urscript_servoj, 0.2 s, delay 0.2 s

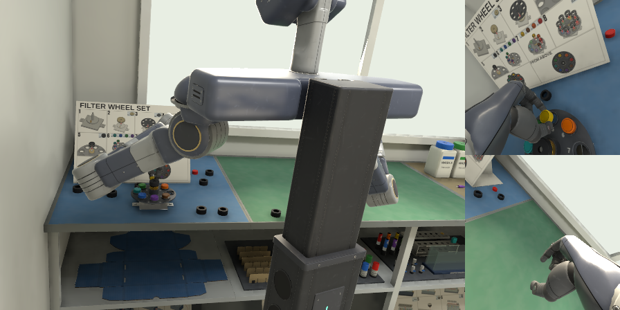R joints 83 48 -37 115 58 -108 -6, 373 -419 217, 0 0 -100, 100 0 0, 25, tips 15 19 124, 15 75 125, 6 44 74, -10 40 66, -21 39 59. L joints 38 57 -80 96 26 -82 60, 550 146 80, 0 0 -100, -99 -16 0, 11, tips 15 -28 124, 15 -62 126, 7 -45 63, -10 -42 56, -22 -42 51. Torso joints 612. Base. Camera -666 556 613, 82 -48 -32, -47 -88 11
servoj([1.4428, 0.8427, -0.6492, 2.0105, 1.0143, -1.8907, -0.0964]) # right
rq_move(188) # right
set_thumb([0.015, 0.019, 0.124]) # right
set_index([0.015, 0.075, 0.125]) # right
set_middle([0.006, 0.044, 0.074]) # right
set_ring([-0.010, 0.040, 0.066]) # right
set_little([-0.021, 0.039, 0.059]) # right
servoj([0.6711, 1.0024, -1.4039, 1.6738, 0.4487, -1.4356, 1.0425]) # left
rq_move(226) # left
set_thumb([0.015, -0.028, 0.124]) # left
set_index([0.015, -0.062, 0.126]) # left
set_middle([0.007, -0.045, 0.063]) # left
set_ring([-0.010, -0.042, 0.056]) # left
set_little([-0.022, -0.042, 0.051]) # left
set_torso([0.612])
set_base([0.000, 0.000, 0.0000])

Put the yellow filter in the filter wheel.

rq_move(189) # right
set_index([0.015, 0.074, 0.125]) # right
servoj([0.6750, 0.9735, -1.4245, 1.6481, 0.4189, -1.3985, 1.0423]) # left
rq_move(255) # left
set_thumb([0.016, -0.042, 0.121]) # left
set_index([0.017, -0.048, 0.122]) # left
set_ring([-0.011, -0.042, 0.057]) # left
set_little([-0.021, -0.042, 0.051]) # left
set_base([0.000, 0.000, -0.0003])
